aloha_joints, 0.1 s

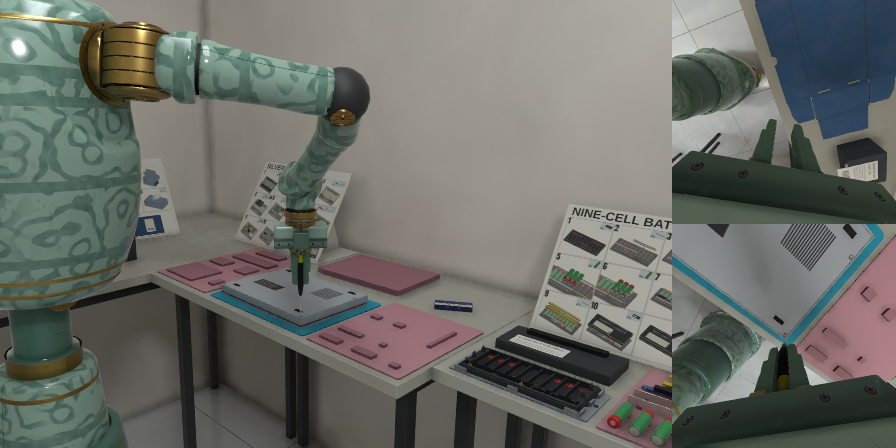R joints 84 55 -122 102 91 -62 -141, 390 -315 117, 1 1 -100, 52 -85 0, 12. L joints 42 90 -71 131 90 -79 18, 264 387 199, 1 0 -100, 76 65 1, 22. Torso joints 467. Base. Camera -633 -884 506, 88 42 -22, 43 -90 1
[0.734, 1.564, -1.243, 2.282, 1.568, -1.373, 0.319, 0.20, 1.460, 0.963, -2.122, 1.783, 1.582, -1.076, -2.462, 0.11, 0.467, 0.000, 0.000, 0.000]

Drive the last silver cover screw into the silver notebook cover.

[0.733, 1.564, -1.243, 2.282, 1.567, -1.373, 0.319, 0.20, 1.466, 0.958, -2.132, 1.783, 1.574, -1.076, -1.932, 0.00, 0.467, 0.000, 0.000, 0.000]
